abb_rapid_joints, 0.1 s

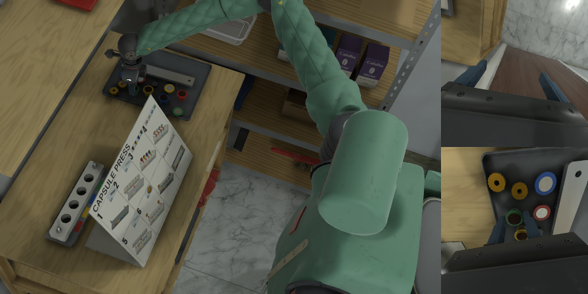R joints 90 62 -123 83 -85 57 12, 773 -602 41, -1 0 -100, 13 -99 0, 36. L joints 68 38 -68 86 -108 96 -137, 887 231 209, 0 0 -100, 0 100 0, 110. Torso joints 771. Base. Camera 287 568 1635, 7 -54 -84, -96 -27 10
T_ROB_R: MoveAbsJ [90.4,62.0,-123.0,82.7,-85.3,57.4,12.0], vmax, fine, tool0;
T_ROB_R: g_MoveTo 35.8;
T_ROB_L: MoveAbsJ [67.7,38.0,-68.0,85.6,-108.4,95.8,-136.8], vmax, fine, tool0;
T_ROB_L: g_MoveTo 110.0;
Set_torso [770.8];
Set_base [0.0,0.0,0.0];

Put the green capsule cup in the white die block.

T_ROB_R: MoveAbsJ [90.6,62.0,-123.0,82.8,-85.3,57.6,12.0], vmax, fine, tool0;
T_ROB_R: g_MoveTo 34.3;
Set_base [0.1,-0.1,0.0];
